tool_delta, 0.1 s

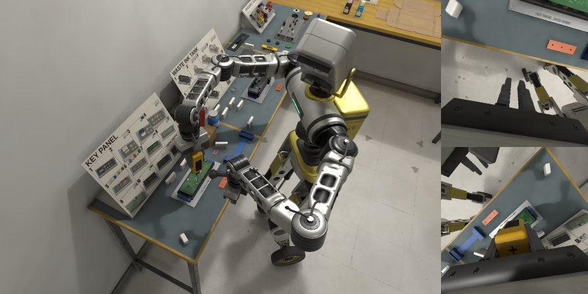R -73 907 653, 11 98 -16, -83 0 -56, 42. L 72 988 541, 0 100 0, 44 0 90, 15. Base. Camera 1960, 1 78 62, 100 -2 0

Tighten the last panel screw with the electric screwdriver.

R498500508500500501490 L500500500500500500500 B500500500
